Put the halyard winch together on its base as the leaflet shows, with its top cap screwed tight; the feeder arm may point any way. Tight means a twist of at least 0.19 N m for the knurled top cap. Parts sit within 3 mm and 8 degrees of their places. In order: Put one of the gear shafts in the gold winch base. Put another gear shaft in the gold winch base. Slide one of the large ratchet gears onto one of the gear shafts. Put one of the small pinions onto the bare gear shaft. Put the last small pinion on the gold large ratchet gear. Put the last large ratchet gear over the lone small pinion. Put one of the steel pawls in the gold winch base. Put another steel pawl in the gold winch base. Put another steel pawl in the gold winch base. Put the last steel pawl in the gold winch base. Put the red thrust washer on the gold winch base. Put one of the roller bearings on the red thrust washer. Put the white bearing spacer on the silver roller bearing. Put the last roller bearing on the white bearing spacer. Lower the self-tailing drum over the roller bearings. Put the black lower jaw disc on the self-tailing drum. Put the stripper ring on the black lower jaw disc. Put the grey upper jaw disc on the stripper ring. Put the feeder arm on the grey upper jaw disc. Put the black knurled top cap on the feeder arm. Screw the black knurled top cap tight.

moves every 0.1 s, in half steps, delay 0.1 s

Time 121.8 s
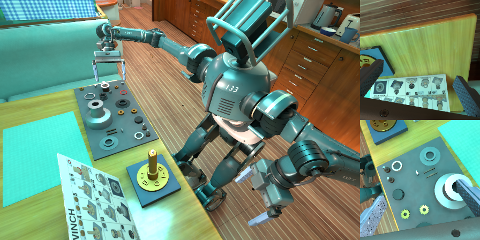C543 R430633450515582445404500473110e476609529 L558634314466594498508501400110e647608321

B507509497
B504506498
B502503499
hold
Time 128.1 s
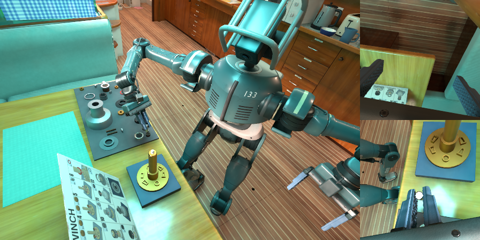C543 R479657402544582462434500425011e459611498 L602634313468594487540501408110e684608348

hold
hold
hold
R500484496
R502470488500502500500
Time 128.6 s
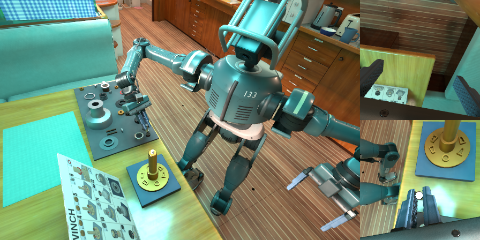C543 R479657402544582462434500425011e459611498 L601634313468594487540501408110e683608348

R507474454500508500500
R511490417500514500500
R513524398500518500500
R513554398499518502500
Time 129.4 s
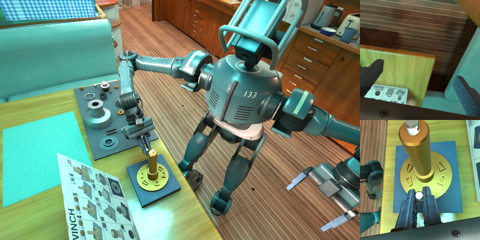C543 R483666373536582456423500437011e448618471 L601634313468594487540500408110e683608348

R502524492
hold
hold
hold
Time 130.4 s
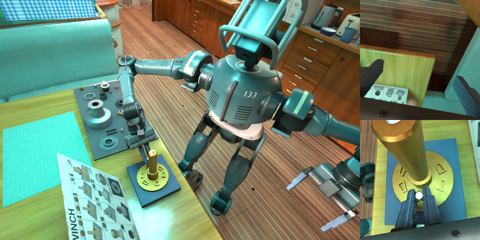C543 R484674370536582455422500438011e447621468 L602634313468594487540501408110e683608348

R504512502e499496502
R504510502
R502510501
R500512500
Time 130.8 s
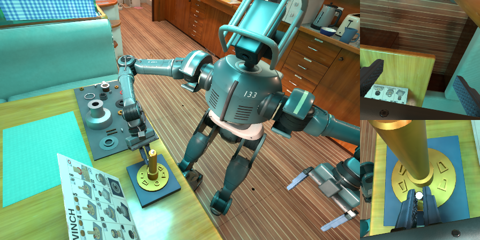C543 R485676371536582455422500438011e447621468 L602634313468594487540501408110e683608348

R500512500
R500510500
R500510500
R500512500
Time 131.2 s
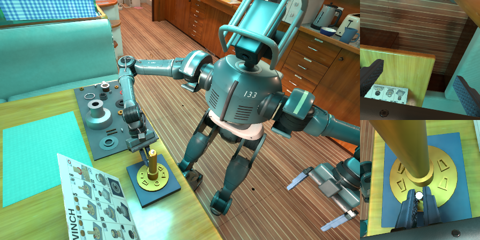C543 R485679370536582455422500438011e448622467 L602634313468594487540501408110e683608348

R500512500
R500510500
hold
R500502500
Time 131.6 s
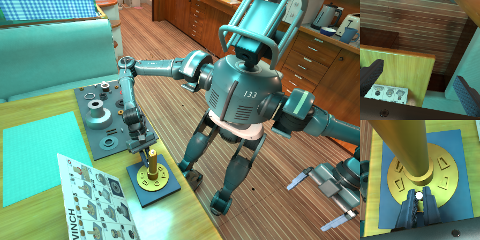C543 R485681370536582455422500438011e448623467 L602634313468594487540501408110e683608348

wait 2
R500500500500500500515
R499498502500500500509
R496488507
R490474515
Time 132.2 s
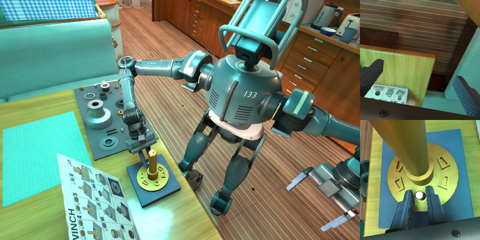C543 R485680371536582455422500438020e448623467 L602634313468594487540501408110e683608348

R484458525500496500500
R478450540500492500523
R478450570500476500500
R481456597500458500500
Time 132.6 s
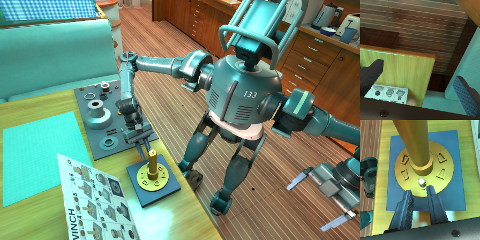C543 R481671378538582457425500434027e449619474 L602634313468594487540501408110e683608348

R487468611500444500500
R491484616500438500500
R494500615500436500500
R496514612501438498500
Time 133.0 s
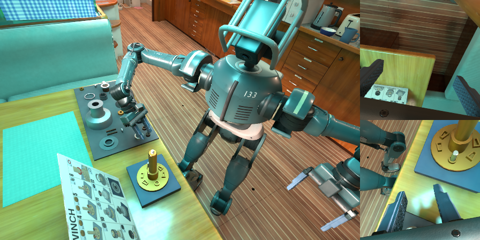C543 R478666402551582475457499410043e454614489 L601634313468594487540501408110e683608348

R497530601503442499500
R498544588502450501500
R499546556502468501500
R499540527503484499500
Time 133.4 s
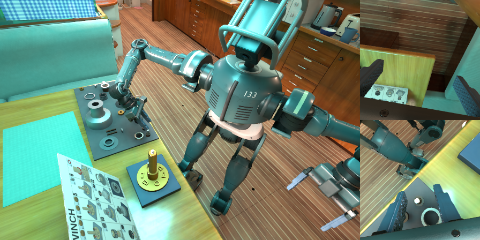C543 R477672422557582496495499400043e458612496 L602634313468594487540501408110e683608348

R501524507
hold
R500500500
hold
R500500500499500502482
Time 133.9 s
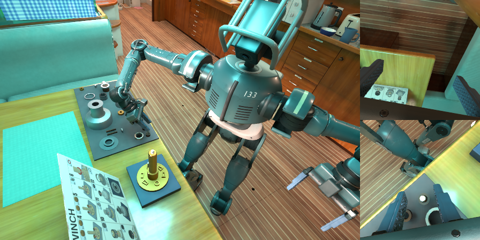C543 R477676424558582500499500400043e458612496 L602634313468594487540501408110e683608348

R500508500
R500516500500500500500
R497528501
R496534503
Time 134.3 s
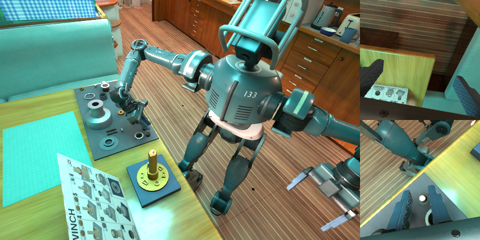C543 R477678424557582499499500400025e458612496 L602634313468594487540501408110e683608348

R497536501
R498530499
R500524500
R499520502
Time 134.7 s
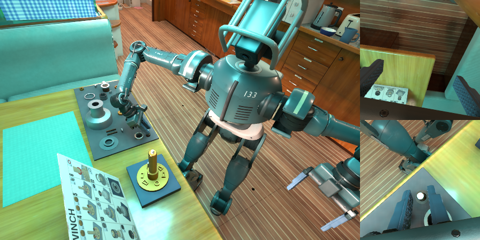C543 R477685424557582499499500400025e457614494 L601634313468594487540501408110e683608348

R500512500
R500504500500500500476
hold
hold
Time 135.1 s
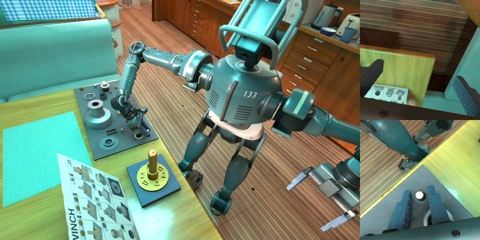C543 R477688424557582499499500400023e457615493 L601634313468594487540501408110e683608348

hold
hold
hold
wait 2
R500484500
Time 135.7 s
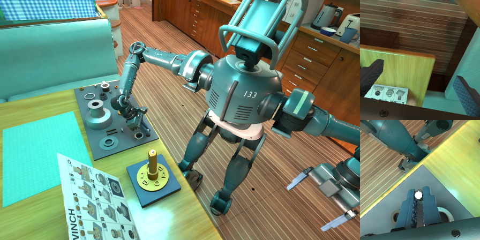C543 R477688424557582499499500400011e457615493 L602634313468594487540501408110e683608348

R500464500
R500440500
R501418498
R504392493500496500500
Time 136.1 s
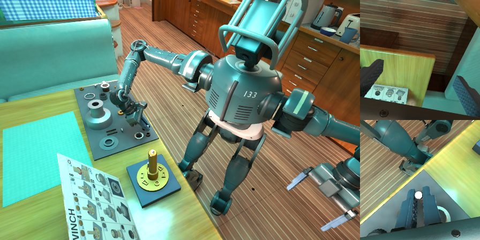C543 R477678424557582499499500400011e458613495 L601634313468594487540501408110e683608348

R506376485501490498500
R515378465501478498500
R523388442501466498500e451510410 Le499500502
R527402421501456498500e441504370
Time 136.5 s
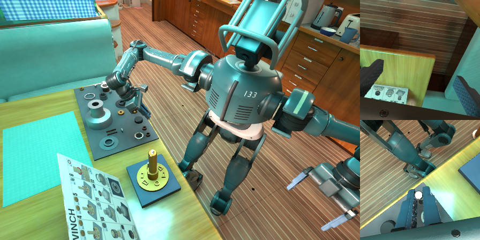C543 R479653419556582506511500401011e456612493 L602634313468594487540501408110e683608348

R530416412501448498500e447496342
R531432405500444500500e464490328
R534442400500442500500e487466331
R535456398500438500500e508438338
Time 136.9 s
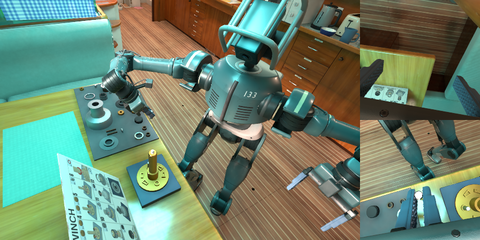C543 R485636400550582527548500412011e446611461 L601634313468594487540500408110e683609348

R533468397500436500500e530420348
R531480396500436500500e552414358
R530492395497434501500e575410363
R528512399497434501500e591422374
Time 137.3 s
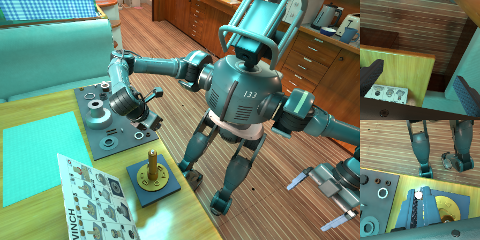C543 R492630377532581548583500444011e452596427 L602634313469594487540500408110e683609348

R524532402497432501500e601448382
R519562410497434501500e592496393
R513590423497438501500e575538409
R504616447499448502500e549560435
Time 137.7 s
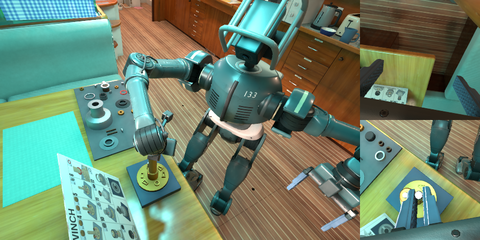C543 R497639357506582558599500490011e472586401 L602634313468594487540500408110e683609348

R496630470499460502500e526564460
R489632494497476501500e503562481
R486620508498486499500e492558493
R488590514e491540500
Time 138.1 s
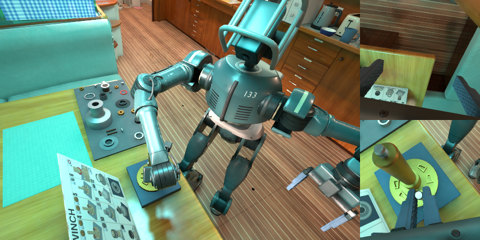C543 R496665353491582557599501515011e479599391 L602634313468594487540501408110e683609348

R493556510e491528504
R497526505e494514503
hold
hold
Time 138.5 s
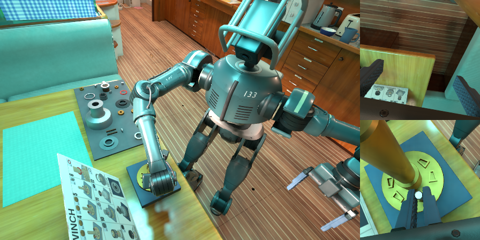C543 R495675354490582557599500517011e478605391 L601634313468594487540501408110e683609348

R500500500
hold
R500504500
R499506502
R497508501
R496510500
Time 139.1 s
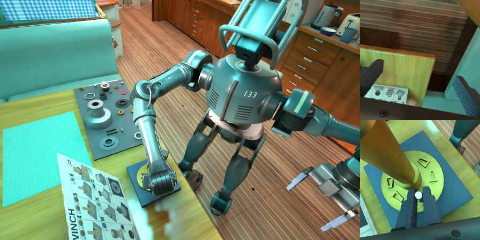C543 R494676354490582557599500517011e478606391 L602634313468594487540501408110e683609348

R498512499
R500510500
R500510500
R500510500
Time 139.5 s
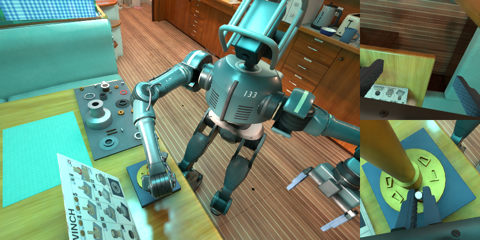C543 R494678354490582557599500517011e478607391 L602634313468594487540501408110e683609348

R501510498
R500510500
R500510500
R500510500
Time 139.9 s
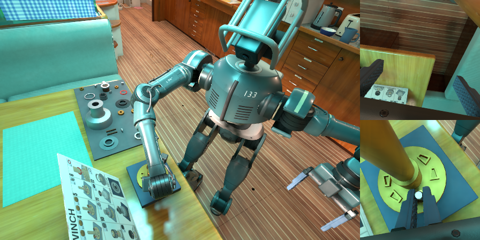C543 R494680354490582557599500517011e478608390 L602634313468594487540501408110e683609348

R500496500
hold
hold
hold
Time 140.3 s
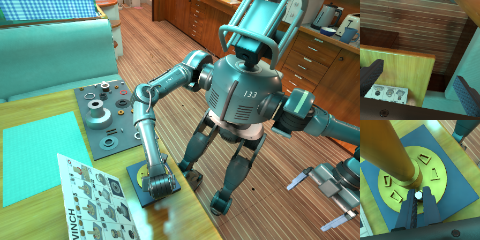C543 R494680354490582556599500517011e478608391 L602634313468594487540501408110e683609348

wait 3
R502502501
R499504502
R500506500
R498504499
R499502497
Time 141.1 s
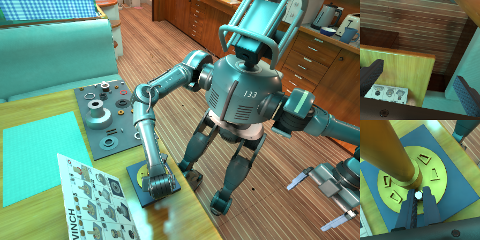C543 R494681355490582557599500517011e478609391 L601634313468594487540501408110e683609348

R499502497
R502504496
R504504497
R504506497
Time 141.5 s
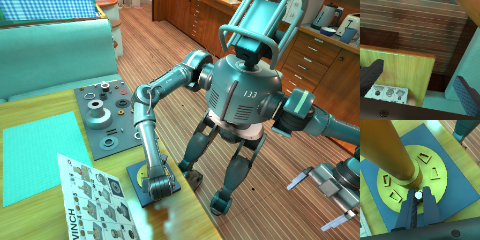C543 R494682354490582557599500517011e478609390 L601634313468594487540501408110e683609348

hold
R504504500
R504504502
R502504501
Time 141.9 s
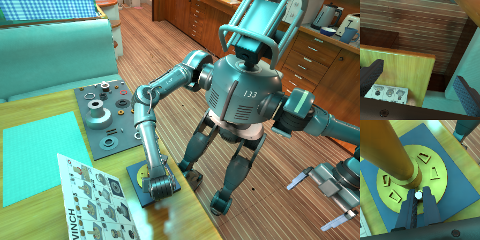C543 R494682354490582557599501517011e478609390 L601634313468594487540501408110e683609348

hold
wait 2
R501506498
hold
hold
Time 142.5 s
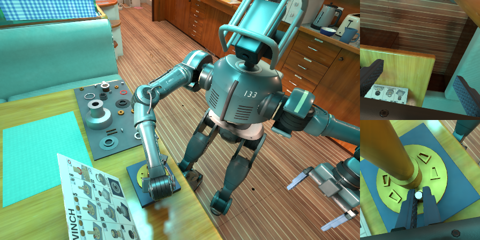C543 R494682354490582557599500517011e478610390 L602634313468594487540501408110e683609348

R500500500500500500515
R500500500500500500508
hold
hold
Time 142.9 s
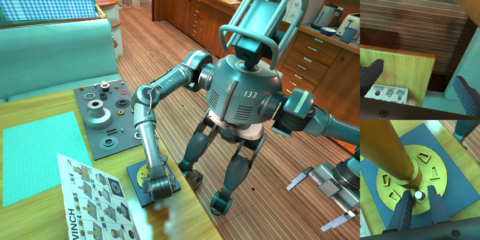C543 R494682354490581557599500517026e479610390 L602634313468594487540501408110e683609348

hold
hold
hold
hold
R500496496
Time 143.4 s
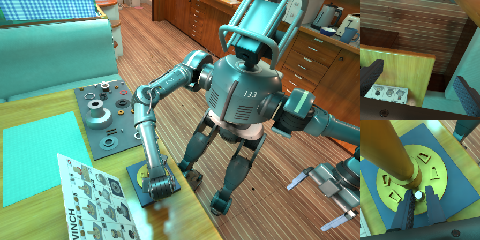C543 R494682354490582557599500517019e478610390 L602634313468594487540501408110e683609348

R502486488498500499500
R505476482
R505468482
R503462486
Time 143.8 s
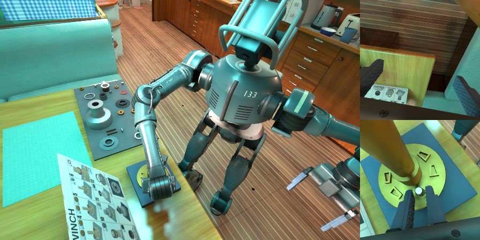C543 R494679352491582556599500517019e480608389 L601634313468594487540501408110e683609348

R501454494
R508456507
R522470523
R538480539
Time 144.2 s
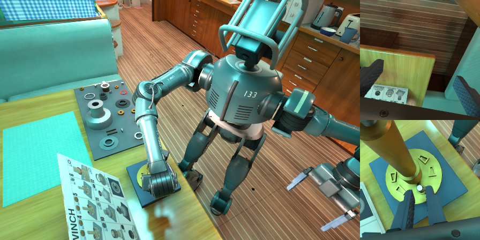C543 R495670351490582556599500517019e480604389 L601634313468594487540501408110e683609348

R555480553
R566478563e483468518
R568478567
R560480558
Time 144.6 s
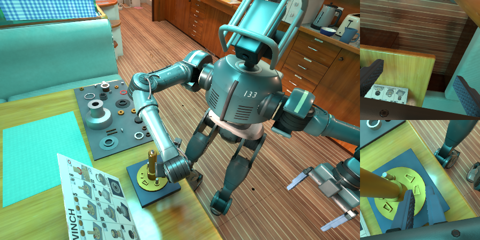C543 R506665362490582556599500517019e476598394 L601634313468594487540501408110e683609348

R542486539
R526492523
R512496511
hold
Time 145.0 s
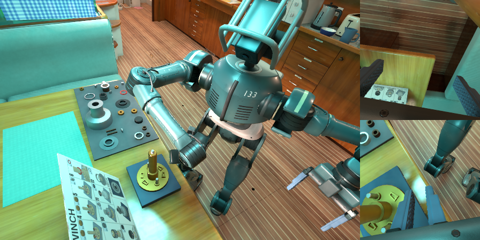C543 R516662371490582556599501517019e474595395 L602634313468594487540501408110e683609348

hold
R492488507498504499540
R479478518494510499540
R449478531486520497540
